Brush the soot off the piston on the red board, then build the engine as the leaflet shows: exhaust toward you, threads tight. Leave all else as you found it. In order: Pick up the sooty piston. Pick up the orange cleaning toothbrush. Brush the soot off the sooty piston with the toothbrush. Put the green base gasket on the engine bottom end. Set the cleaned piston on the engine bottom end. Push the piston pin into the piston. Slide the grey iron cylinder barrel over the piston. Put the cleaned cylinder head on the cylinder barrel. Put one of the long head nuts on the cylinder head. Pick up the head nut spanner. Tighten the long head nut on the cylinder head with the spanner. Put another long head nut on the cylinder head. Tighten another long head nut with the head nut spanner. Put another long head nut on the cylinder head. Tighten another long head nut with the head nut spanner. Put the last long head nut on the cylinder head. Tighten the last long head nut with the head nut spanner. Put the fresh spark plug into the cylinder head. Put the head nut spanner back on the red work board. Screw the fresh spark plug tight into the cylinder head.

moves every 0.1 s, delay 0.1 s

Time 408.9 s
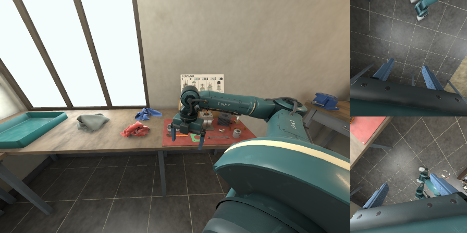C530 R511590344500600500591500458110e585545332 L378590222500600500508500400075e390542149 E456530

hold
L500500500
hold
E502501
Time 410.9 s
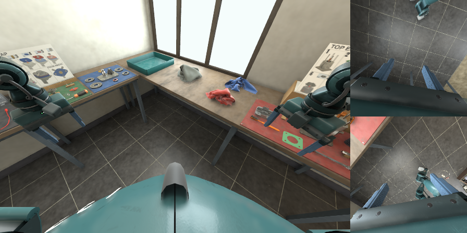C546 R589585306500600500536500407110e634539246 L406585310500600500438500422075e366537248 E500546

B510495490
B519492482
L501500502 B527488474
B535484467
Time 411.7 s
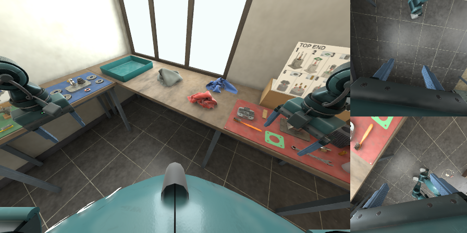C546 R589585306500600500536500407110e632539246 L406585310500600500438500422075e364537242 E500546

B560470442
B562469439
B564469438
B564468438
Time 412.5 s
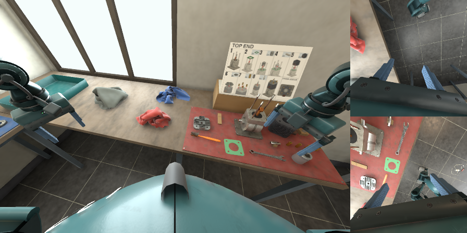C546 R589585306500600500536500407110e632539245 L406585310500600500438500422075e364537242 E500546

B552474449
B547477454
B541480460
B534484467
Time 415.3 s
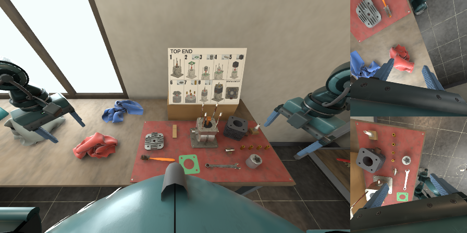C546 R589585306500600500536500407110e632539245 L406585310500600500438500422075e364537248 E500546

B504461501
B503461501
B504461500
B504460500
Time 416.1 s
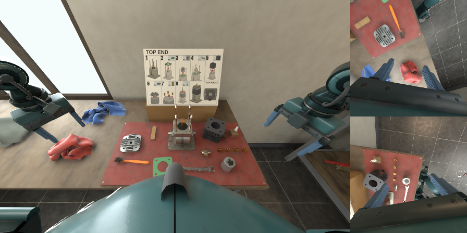C546 R589585306500600500536500407110e632539245 L406585310500600500438500422075e364537248 E500546

B504468501
B503470500
B503473500
B502476500
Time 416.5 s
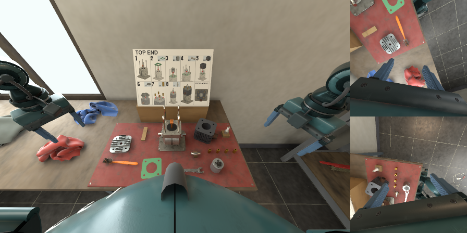C546 R589585306500600500536500407110e632539245 L406585310500600500438500422075e364537247 E500546

B502479501
B502483501
B501486500
B501490500
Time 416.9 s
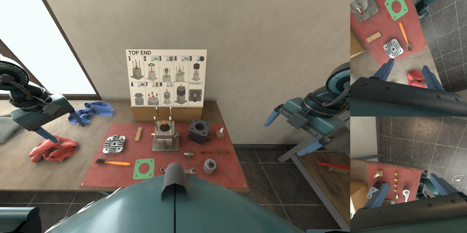C546 R589585306500600500536500407110e633539245 L406585310500600500438500422075e365537248 E500546

B500494500
hold
hold
L509503499
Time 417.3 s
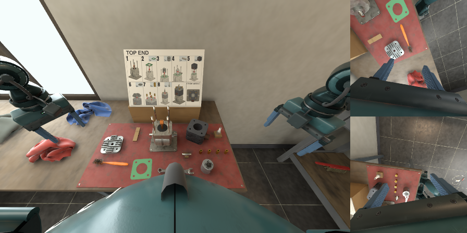C546 R589585306500600500536500407110e634539246 L406585310500600500438500422075e366537248 E500546

L520506499500501500500
L534510498500502500500
L545514498500502500500
L556518497500503500500
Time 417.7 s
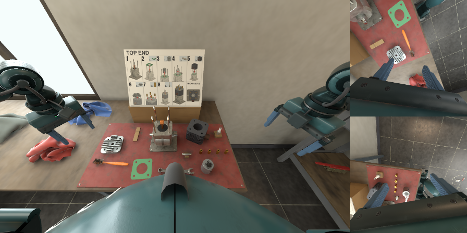C546 R589585306500600500536500407110e634539246 L417588310500600500437500423075e366537252 E500546

L563520497500503500500
L567521496499503500500e527501557
L567521496499503500500e534501559
L567520496500503499500e542504557
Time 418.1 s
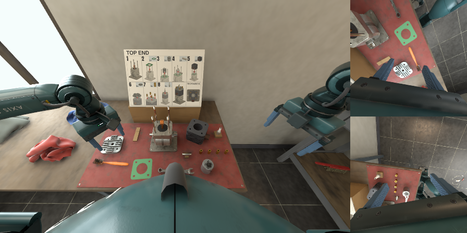C546 R589585306500600500536500407110e634539246 L443596308499600500433499426075e375537273 E500546

L568521496500503499500
L567521497500503500500
L568521497500503500500
L567520497501503499500
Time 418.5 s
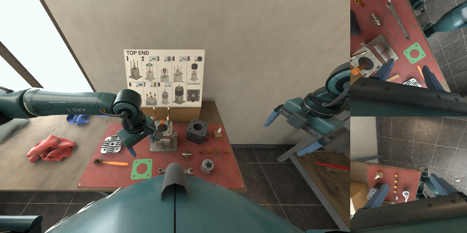C546 R589585306500600500536500407110e634539246 L472605307499600499430499429075e395541296 E500546

L567521497501504499500
L567521497500504499500e568513522
L568521497500503499500e569513515
L568520498501503500500
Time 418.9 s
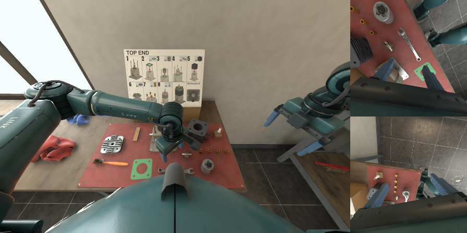C546 R589585306500600500536500407110e634539246 L500614305500600499426499432075e423547309 E500546

L566520498501503500500
L559518498501503499500
L549515499500502499500
L536511500500502499500
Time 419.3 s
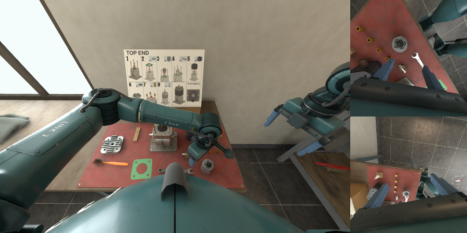C546 R589585306500600500536500407110e633539246 L526622304499600500424499435075e450553310 E500546

L524508501
L512504502
hold
hold
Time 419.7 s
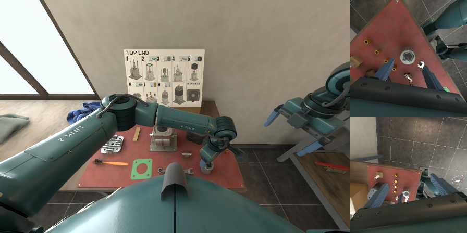C546 R589585306500600500536500407110e634539246 L535625304500600499423499436075e462556308 E500546

hold
hold
hold
L500500500
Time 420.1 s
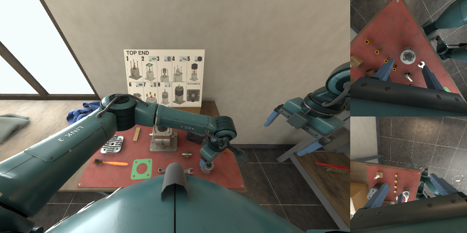C546 R589585306500600500536500407110e634539246 L535625304500600500423500436075e462556308 E500546

hold
hold
L502510499
L503519498500501500500
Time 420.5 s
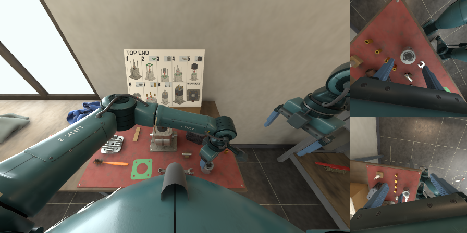C546 R589585306500600500536500407110e634539246 L535625304500600500423500436075e462556308 E500546

L503525498
L502526499
L502524500
L501520500
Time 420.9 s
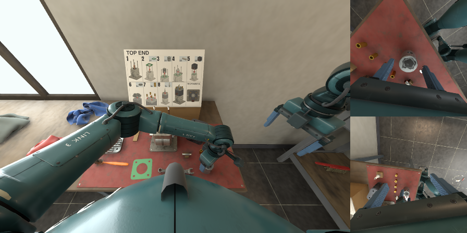C546 R589585306500600500536500407110e634539246 L536636303500600499422500437075e464561306 E500546

L500512501
hold
hold
hold
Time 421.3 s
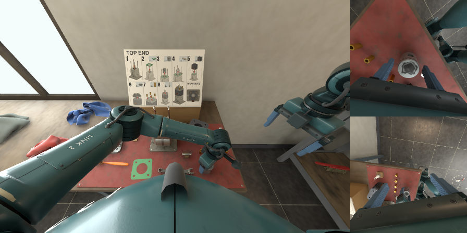C546 R589585306500600500536500407110e634539246 L536640303500600499422500437075e465563305 E500546

L500500500501500500463
hold
L500500500500500500500
hold
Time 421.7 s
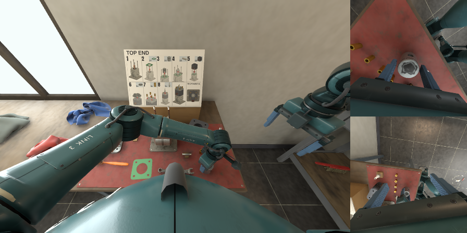C546 R589585306500600500536500407110e634539246 L536640303500600500422500437057e465563305 E500546

hold
hold
hold
hold
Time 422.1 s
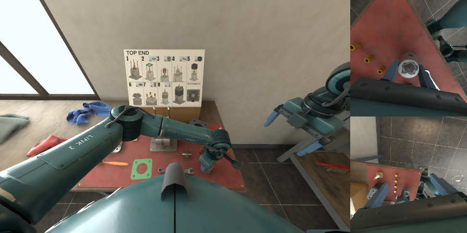C546 R589585306500600500536500407110e634539246 L536640303500600500422500437049e465563305 E500546

L500490500
L500478499
L500465499
L500458499
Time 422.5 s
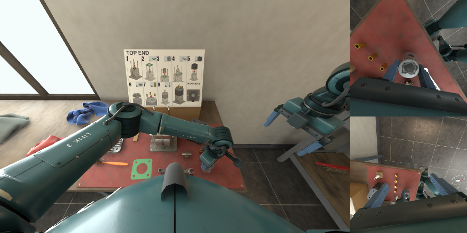C546 R589585306500600500536500407110e634539246 L536634303500600500422500437049e464561306 E500546

L500462500
L500473500
L500486500
L500495500
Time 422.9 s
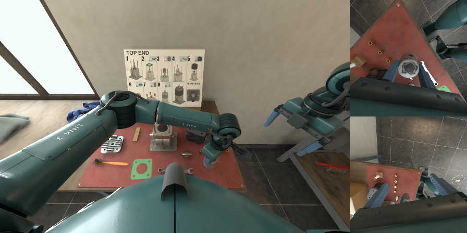C546 R589585306500600500536500407110e634539246 L536620303500600500422500437049e463553308 E500546

hold
hold
hold
hold
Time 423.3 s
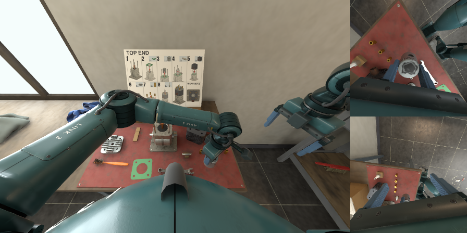C546 R589585306500600500536500407110e634539246 L536620303500600500422500437049e463553308 E500546

B500503500
B500509500
B500516499
B500523499
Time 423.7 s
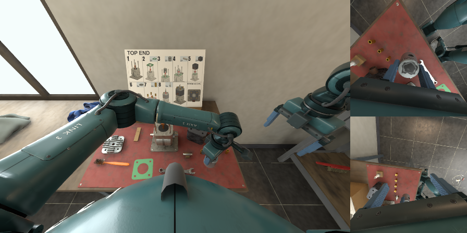C546 R589585306500600500536500407110e634539246 L536620303500600500422500437049e463553308 E500546

B500528499
B500532499
B500534499
B500535499
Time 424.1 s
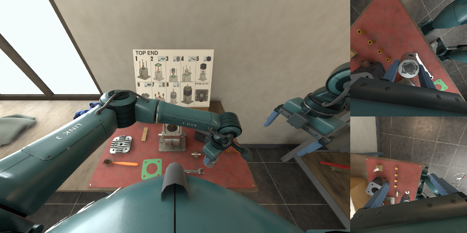C546 R589585306500600500536500407110e635539246 L536620303500600500422500437049e464553308 E500546

B500535499
B500533499
B500530499
B500525499
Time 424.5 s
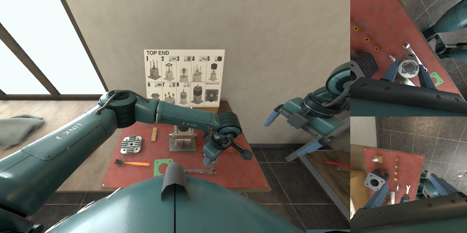C546 R589585306500600500536500407110e635539246 L536620303500600500422500437049e464553308 E500546

B500519499
B500513500
B500507500
hold
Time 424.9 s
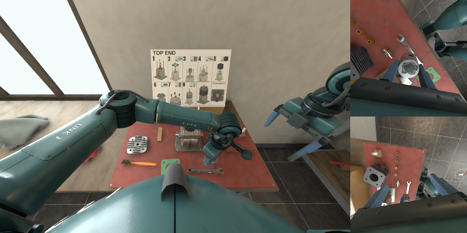C546 R589585306500600500536500407110e634539245 L536620303500600500422500437049e463553308 E500546

hold
R492504500500501500460 L491497500
R480508501500502500460 L478494500
R466512501500503500460 L462489501
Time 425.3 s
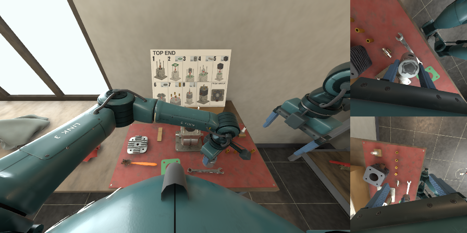C546 R586586306500600500536500407100e633540246 L533619303500600500422500437049e461553309 E500546

R456516502500504500460 L450486502
R445521502500505500460 L439483502
R437524503500506500460 L431481502
R434526503500507501465 L427480502
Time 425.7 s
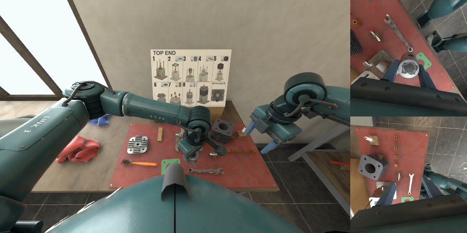C546 R567593306500600500529500404064e630545261 L512613304501600501422501437049e441549312 E500546

R434525502500507501500e464523555 L428480501
R435525502500507500500 L429480501499500501500
R434525502501507500500 L428479502
R434526502500507501500 L427480502
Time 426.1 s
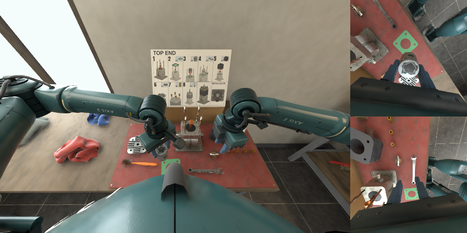C546 R539604307501600499520499402034e614555285 L482605304501600500422501437049e411542306 E500546

R434525502500507501500 L428480501
R435525502500507501500 L428480501
R434525502501506501500 L428480502
R434525503501506500500 L428480502500500500500
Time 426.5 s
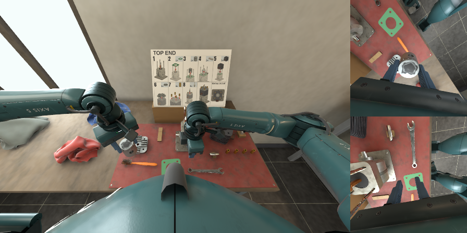C546 R511615308500600499510499400034e589566300 L451597305500600500422500437049e383538285 E500546

R435525503500507500500 L429480502
R435525502500507501500 L435482502
R437525503501507501500 L445484502
R443522503501506501500 L459488502
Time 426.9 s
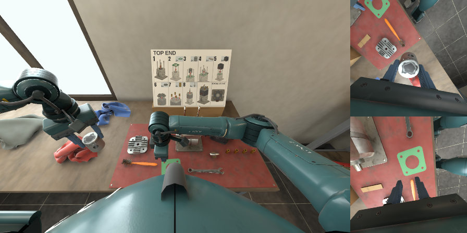C546 R484625308501600500500500400034e562573305 L423589305501600500422501437049e368537258 E500546

R452519502500505501500 L472492501
R465514502500503501500 L486496500
R477510502500502501500 L495498500
R489505502
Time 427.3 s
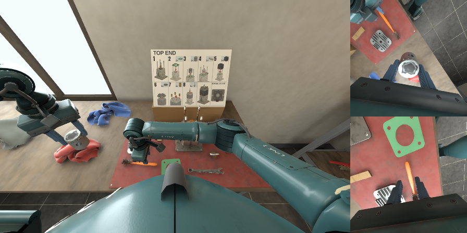C546 R465633309500600500494500400034e541575302 L413586305500600500422500437049e366537248 E500546

hold
hold
hold
hold
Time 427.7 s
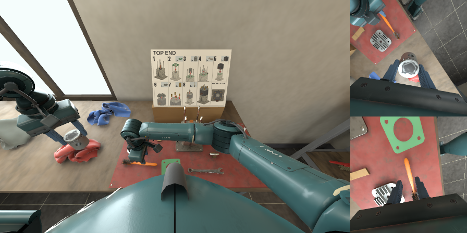C546 R463633309500600500493500400034e538575301 L413586305500600500422500437049e366537248 E500546

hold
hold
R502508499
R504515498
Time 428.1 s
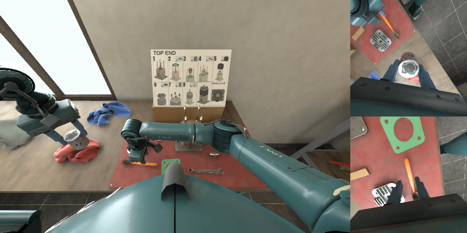C546 R463633309499600500493500400034e538575301 L413586305500600500422500437049e366537248 E500546

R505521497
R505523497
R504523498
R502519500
